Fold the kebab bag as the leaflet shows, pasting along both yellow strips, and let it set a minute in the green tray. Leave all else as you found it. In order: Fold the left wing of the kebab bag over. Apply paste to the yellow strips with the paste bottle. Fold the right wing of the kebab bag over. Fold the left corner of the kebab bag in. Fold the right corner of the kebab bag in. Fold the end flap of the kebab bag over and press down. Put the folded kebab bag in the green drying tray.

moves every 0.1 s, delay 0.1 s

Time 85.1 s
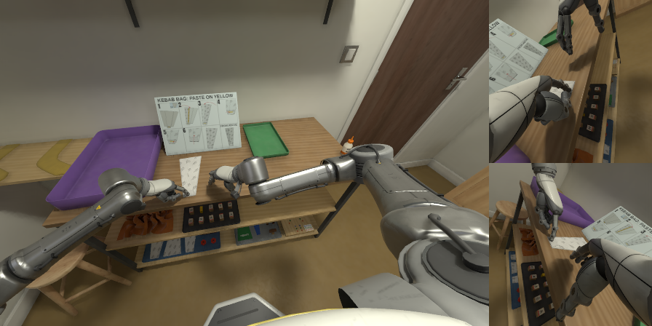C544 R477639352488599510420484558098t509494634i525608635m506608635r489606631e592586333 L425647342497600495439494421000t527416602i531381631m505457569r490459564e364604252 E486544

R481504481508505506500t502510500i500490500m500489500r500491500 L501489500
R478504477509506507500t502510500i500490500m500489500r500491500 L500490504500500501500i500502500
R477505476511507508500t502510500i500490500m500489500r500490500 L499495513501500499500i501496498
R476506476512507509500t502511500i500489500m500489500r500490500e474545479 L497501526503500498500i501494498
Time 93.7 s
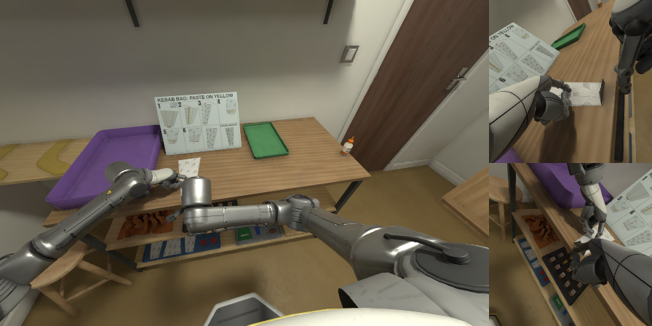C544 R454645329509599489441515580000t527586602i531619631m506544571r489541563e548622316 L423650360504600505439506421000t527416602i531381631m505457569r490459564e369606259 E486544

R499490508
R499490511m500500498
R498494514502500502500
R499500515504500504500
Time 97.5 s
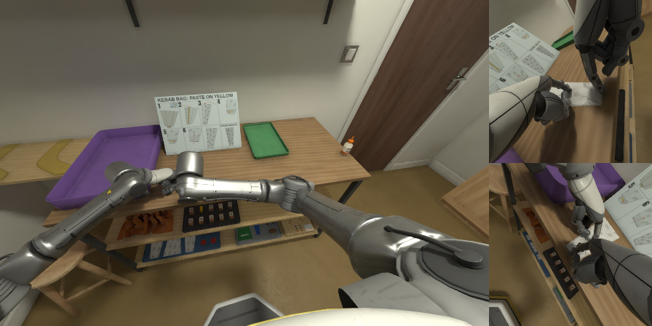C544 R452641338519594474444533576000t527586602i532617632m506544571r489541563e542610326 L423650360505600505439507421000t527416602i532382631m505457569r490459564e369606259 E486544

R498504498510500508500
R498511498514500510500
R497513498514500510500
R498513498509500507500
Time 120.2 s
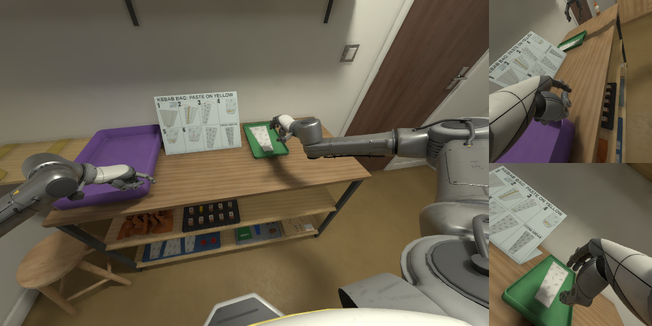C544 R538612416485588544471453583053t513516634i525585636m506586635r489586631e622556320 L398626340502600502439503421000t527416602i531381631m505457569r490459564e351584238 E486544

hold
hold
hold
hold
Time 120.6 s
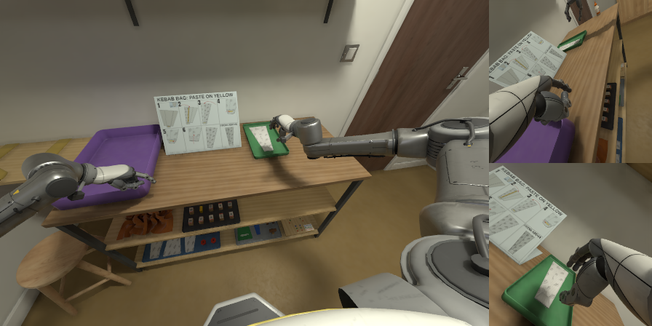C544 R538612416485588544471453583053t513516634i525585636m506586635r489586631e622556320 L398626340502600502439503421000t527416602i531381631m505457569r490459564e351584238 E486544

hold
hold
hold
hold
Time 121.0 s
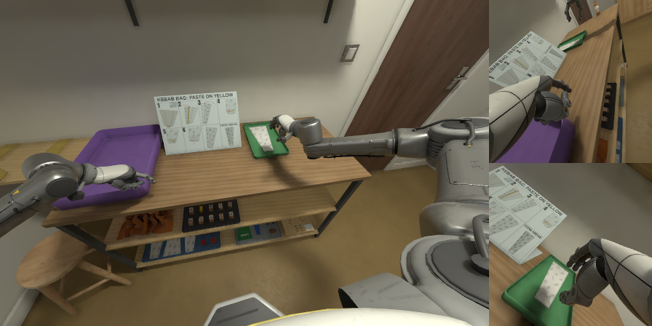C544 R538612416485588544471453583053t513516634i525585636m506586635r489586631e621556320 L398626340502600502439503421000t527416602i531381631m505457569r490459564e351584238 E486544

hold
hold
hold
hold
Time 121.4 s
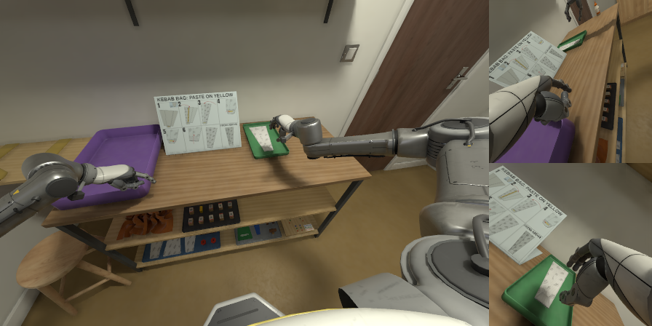C544 R538612416485588544471453583053t513516634i525585636m506586635r489586631e622556320 L398626340502600502439503421000t527416602i531381631m505457569r490459564e351584238 E486544

hold
hold
hold
hold
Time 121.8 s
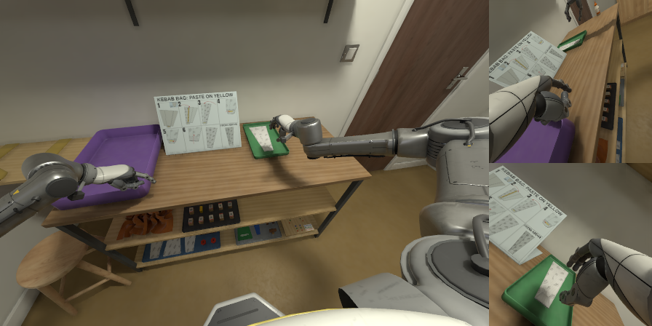C544 R538612416485588544471453583053t513516634i525585636m506586635r489586631e621556320 L398626340502600502439503421000t527416602i531381631m505457569r490459564e351584238 E486544

hold
hold
hold
hold
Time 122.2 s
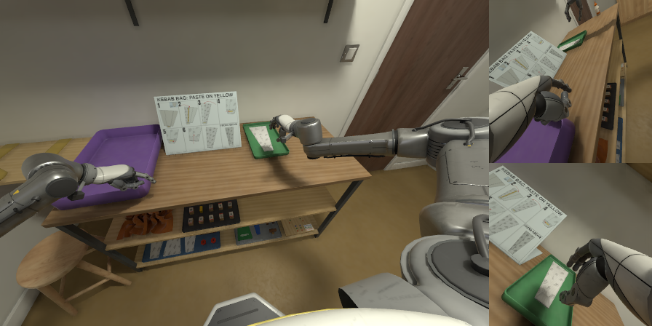C544 R538612416485588544471453583053t513516634i525585636m506586635r489586631e622556320 L398626340502600502439503421000t527416602i531381631m505457569r490459564e351584238 E486544

hold
hold
hold
hold
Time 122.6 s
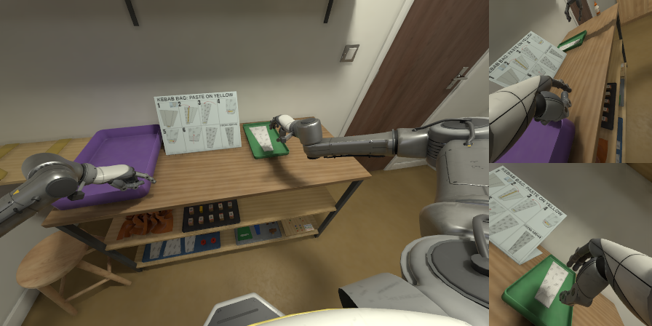C544 R538612416485588544471453583053t513516634i525585636m506586635r489586631e621556320 L398626340502600502439503421000t527416602i531381631m505457569r490459564e351584238 E486544

hold
hold
hold
hold
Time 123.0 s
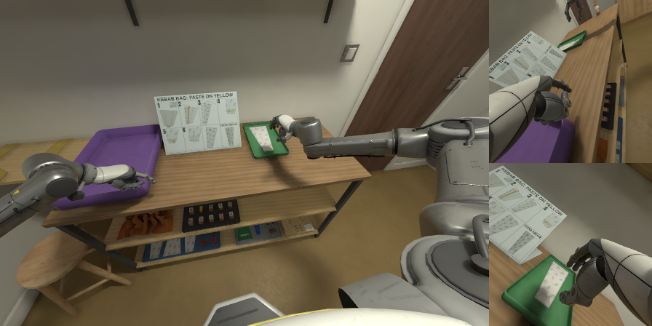C544 R538612416485588544471453583053t513516634i525585636m506586635r489586631e622556320 L398626340502600502439503421000t527416602i531381631m505457569r490459564e351584238 E486544

hold
hold
hold
hold
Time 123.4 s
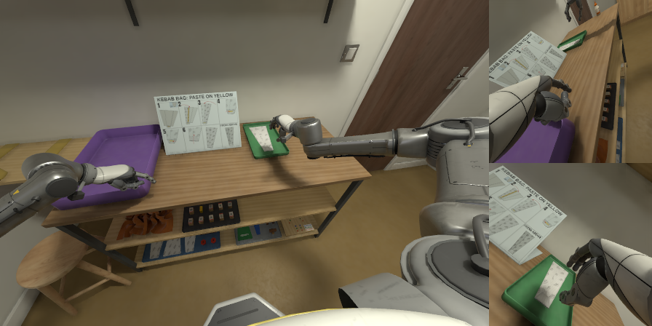C544 R538612416485588544471453583053t513516634i525585636m506586635r489586631e621556320 L398626340502600502439503421000t527416602i531381631m505457569r490459564e351584238 E486544

hold
hold
hold
hold
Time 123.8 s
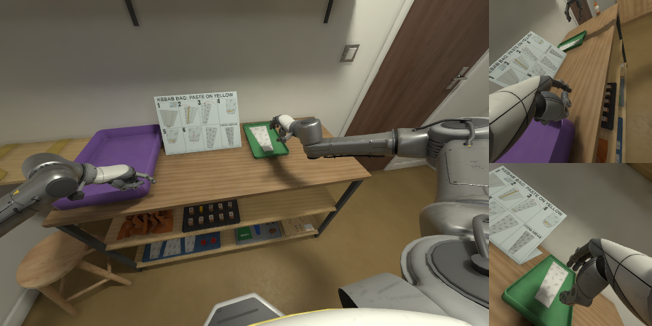C544 R538612416485588544471453583053t513516634i525585636m506586635r489586631e622556320 L398626340502600502439503421000t527416602i531381631m505457569r490459564e351584238 E486544

hold
hold
hold
hold
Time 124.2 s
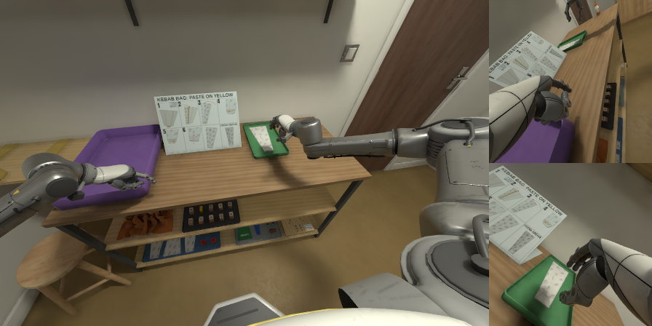C544 R538612416485588544471453583053t513516634i525585636m506586635r489586631e621556320 L398626340502600502439503421000t527416602i531381631m505457569r490459564e351584238 E486544

hold
hold
hold
hold
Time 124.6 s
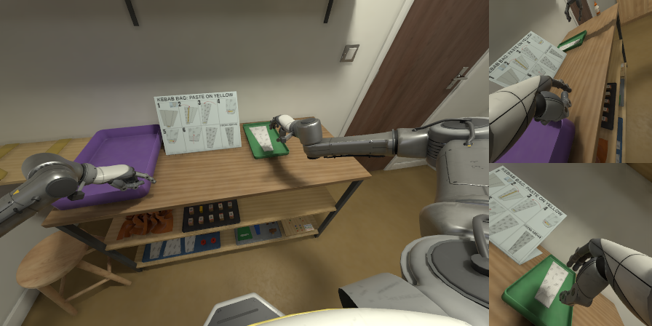C544 R538612416485588544471453583053t513516634i525585636m506586635r489586631e622556320 L398626340502600502439503421000t527416602i531381631m505457569r490459564e351584238 E486544

hold
hold
hold
hold
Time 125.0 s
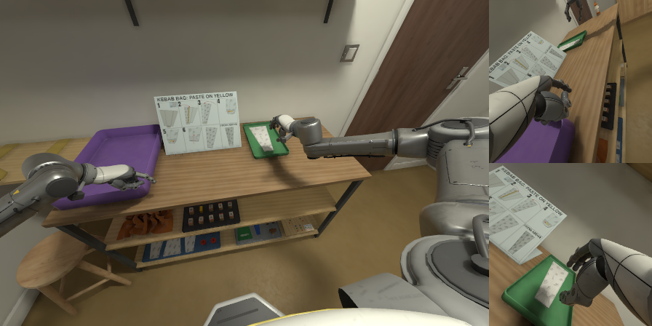C544 R538612416485588544471453583053t513516634i525585636m506586635r489586631e622556320 L398626340502600502439503421000t527416602i531381631m505457569r490459564e351584238 E486544

hold
hold
hold
hold
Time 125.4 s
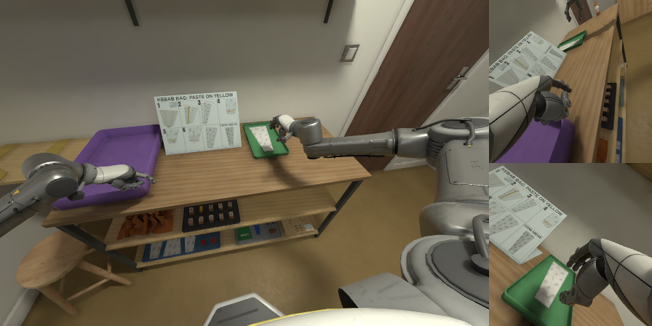C544 R538612416485588544471453583053t513516634i525585636m506586635r489586631e621556320 L398626340502600502439503421000t527416602i531381631m505457569r490459564e351584238 E486544

hold
hold
hold
hold
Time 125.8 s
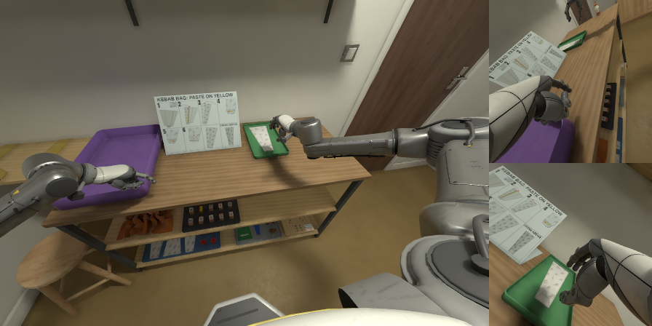C544 R538612416485588544471453583053t513516634i525585636m506586635r489586631e622556320 L398626340502600502439503421000t527416602i531381631m505457569r490459564e351584238 E486544

hold
hold
hold
hold
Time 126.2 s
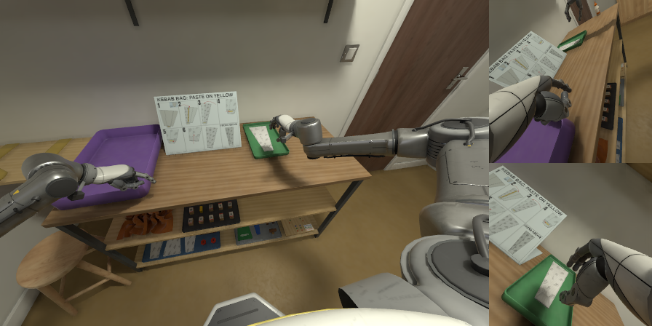C544 R538612416485588544471453583053t513516634i525585636m506586635r489586631e621556320 L398626340502600502439503421000t527416602i531381631m505457569r490459564e351584238 E486544

hold
hold
hold
hold
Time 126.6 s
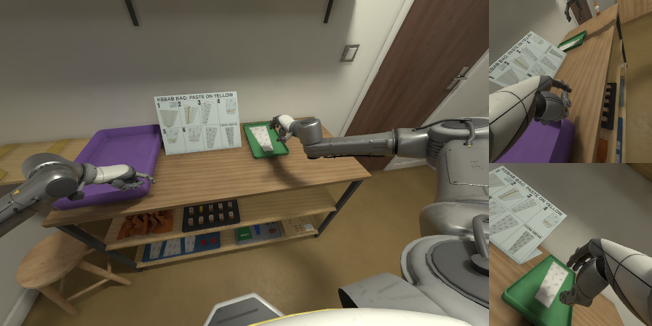C544 R538612416485588544471453583053t513516634i525585636m506586635r489586631e622556320 L398626340502600502439503421000t527416602i531381631m505457569r490459564e351584238 E486544

hold
hold
hold
hold
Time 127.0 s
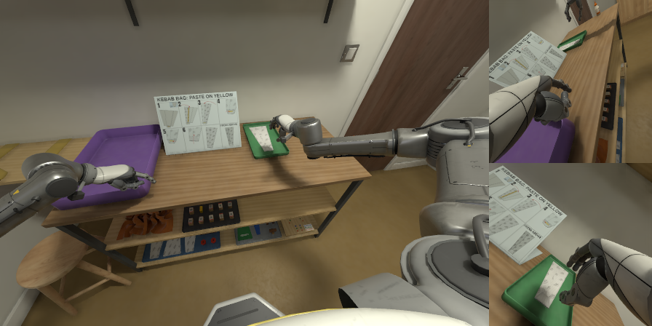C544 R538612416485588544471453583053t513516634i525585636m506586635r489586631e621556320 L398626340502600502439503421000t527416602i531381631m505457569r490459564e351584238 E486544

hold
hold
hold
hold
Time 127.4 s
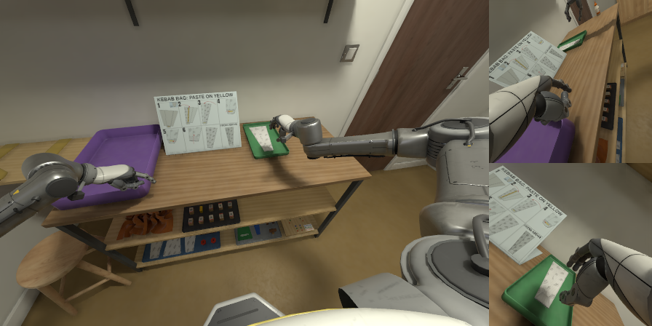C544 R538612416485588544471453583053t513516634i525585636m506586635r489586631e622556320 L398626340502600502439503421000t527416602i531381631m505457569r490459564e351584238 E486544

hold
hold
hold
hold
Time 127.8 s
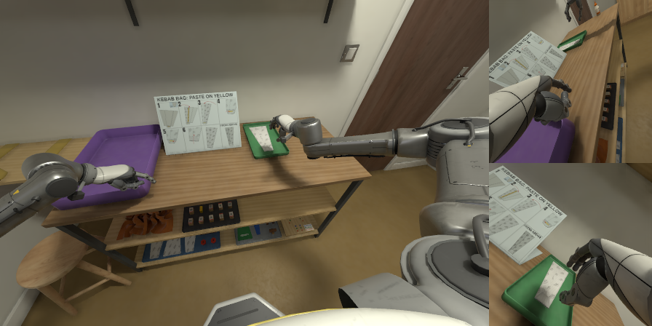C544 R538612416485588544471453583053t513516634i525585636m506586635r489586631e621556320 L398626340502600502439503421000t527416602i531381631m505457569r490459564e351584238 E486544

hold
hold
hold
hold
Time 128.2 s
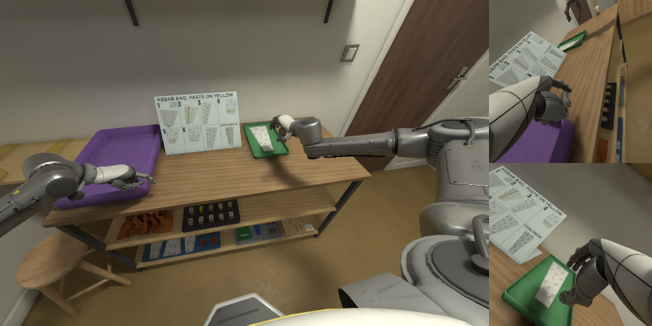C544 R538612416485588544471453583053t513516634i525585636m506586635r489586631e622556320 L398626340502600502439503421000t527416602i531381631m505457569r490459564e351584238 E486544

hold
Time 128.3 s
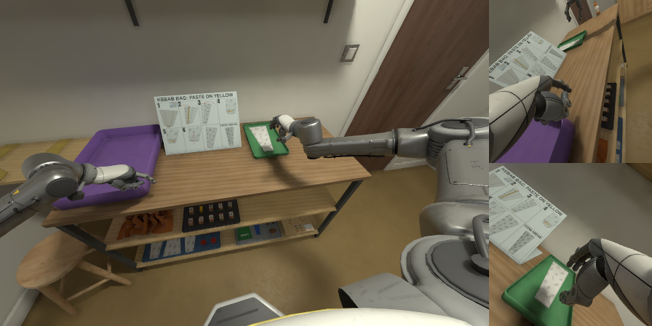C544 R538612416485588544471453583053t513516634i525585636m506586635r489586631e622556320 L398626340502600502439503421000t527416602i531381631m505457569r490459564e351584238 E486544

hold
hold
hold
hold
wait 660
done
